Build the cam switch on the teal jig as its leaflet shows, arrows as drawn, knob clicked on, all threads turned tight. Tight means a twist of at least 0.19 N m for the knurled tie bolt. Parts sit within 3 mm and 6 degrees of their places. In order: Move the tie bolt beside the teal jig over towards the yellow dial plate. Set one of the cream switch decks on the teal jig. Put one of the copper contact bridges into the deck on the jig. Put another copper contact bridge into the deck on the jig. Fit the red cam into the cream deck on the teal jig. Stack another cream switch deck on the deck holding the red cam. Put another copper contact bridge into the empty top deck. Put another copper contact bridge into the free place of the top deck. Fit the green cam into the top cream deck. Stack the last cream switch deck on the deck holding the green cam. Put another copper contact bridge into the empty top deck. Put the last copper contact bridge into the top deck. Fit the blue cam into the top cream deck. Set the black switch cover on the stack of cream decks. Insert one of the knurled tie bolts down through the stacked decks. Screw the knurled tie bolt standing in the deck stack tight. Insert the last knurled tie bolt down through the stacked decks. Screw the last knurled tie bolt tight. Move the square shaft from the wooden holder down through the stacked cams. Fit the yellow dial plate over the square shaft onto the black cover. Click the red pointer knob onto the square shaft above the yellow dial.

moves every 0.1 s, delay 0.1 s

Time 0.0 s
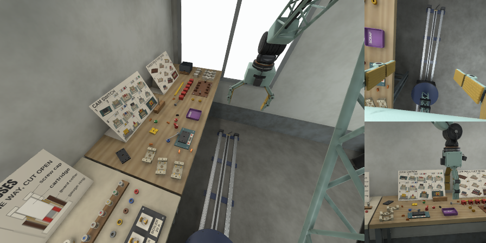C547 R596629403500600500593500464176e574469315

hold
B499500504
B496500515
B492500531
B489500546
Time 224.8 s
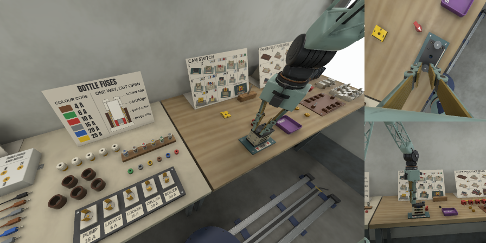C547 R592619350500600500564500423023e568447274

R500500499500541501500
R500500499500541500500
R499500500500541500500
R499500500500541500500
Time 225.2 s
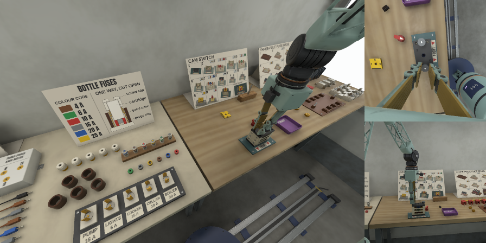C547 R592619350500600500509500400023e569448274

R500500500500541500500
R500500500500541500500
R500500500500542501500
R500500500500542500500
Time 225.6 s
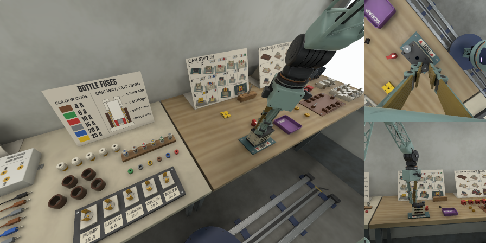C547 R592619350500600500452500413024e568448274

R500500500500542500500
R500500500500542500500
R500500499500532500500
R500500499500515500500
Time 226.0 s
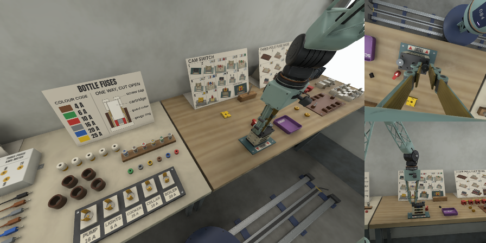C547 R592619350500600500411500455024e569448274

hold
R500500500
hold
R500500500500505500500
R500500500500511500500
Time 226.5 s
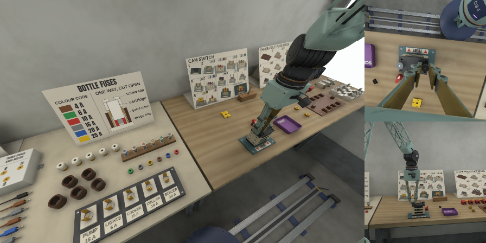C547 R592619350500600500408500461023e569448274

R500500500500514500500
R500500500500513500500
R500500500500509500500
R500500500500505500500
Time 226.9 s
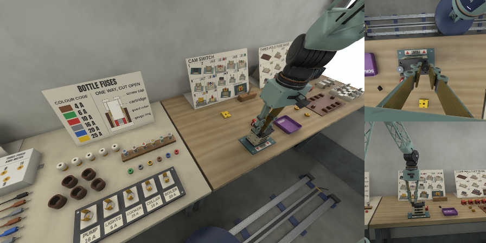C547 R592619350500600500403500477023e569448274

hold
hold
R500500500500501500511
hold
hold
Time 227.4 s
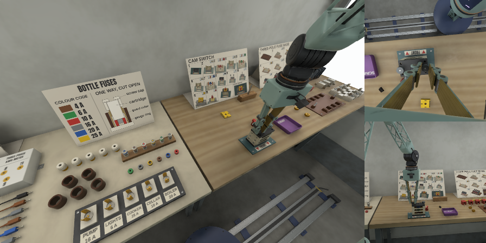C547 R592619350500600500402500479024e569448274

hold
R500498500
R500491500
R501484503500500500494
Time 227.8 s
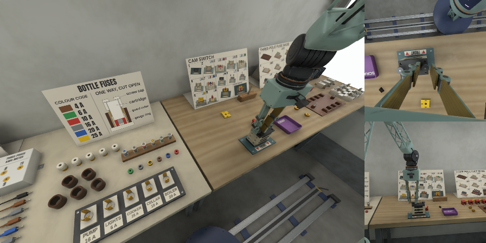C547 R592619350500600500402500480034e568448274

R504484513500499500500
R507489527500498500500
R511493540500498500500
R513494548500498500500
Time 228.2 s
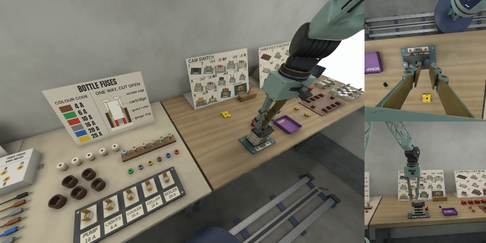C547 R594613356500600500402500479029e568447273

R514496551500497500500
R514496551500497500500
R514497552501497499500
R515498552502497499500
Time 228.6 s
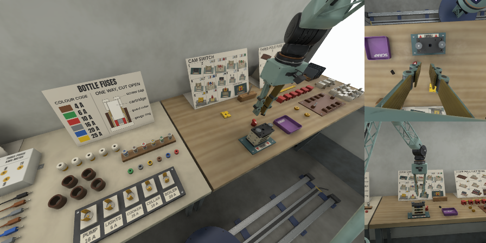C547 R600610376499600498403499475029e573454288

R514498551502497499500
R515498551502497500500
R514499552502497500500
R515499551502497499500
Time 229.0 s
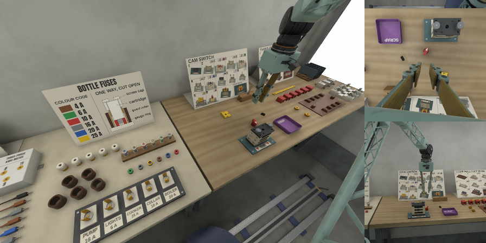C547 R606609398500600498404499471029e577462303

R514499552502497499500
R514499552503497499500
R515501552503497499500
R514500551502497499500
